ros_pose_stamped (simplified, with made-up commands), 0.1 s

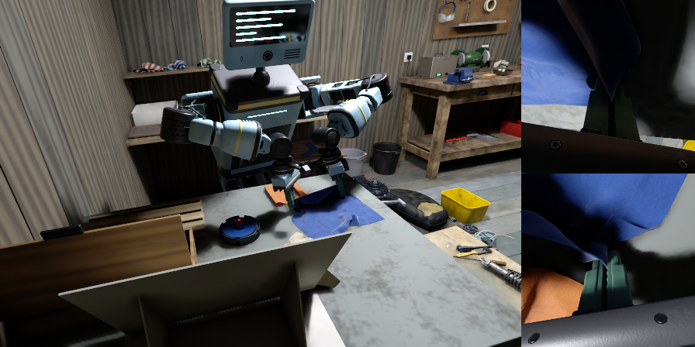R 495 -75 31, 10 13 -99, 59 -81 -4, 2. L 499 125 22, 19 22 -96, -90 44 -7, 3. Base. Camera 1285 -496 558, -84 34 -42, 40 91 -7
right_pose: {position: {x: 0.4951, y: -0.0749, z: 0.0305}, orientation: {x: -0.948, y: -0.308, z: -0.068, w: 0.044}}
right_gripper: {position: 0.0020}
left_pose: {position: {x: 0.4990, y: 0.1249, z: 0.0220}, orientation: {x: -0.529, y: 0.836, z: 0.045, w: 0.140}}
left_gripper: {position: 0.0030}
base: {forward: 0.0000, left: 0.0000, turn_left: 0.000}

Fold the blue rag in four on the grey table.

right_pose: {position: {x: 0.4954, y: -0.0750, z: 0.0310}, orientation: {x: -0.948, y: -0.308, z: -0.068, w: 0.044}}
right_gripper: {position: 0.0048}
left_pose: {position: {x: 0.4988, y: 0.1248, z: 0.0221}, orientation: {x: -0.529, y: 0.836, z: 0.045, w: 0.140}}
left_gripper: {position: 0.0212}
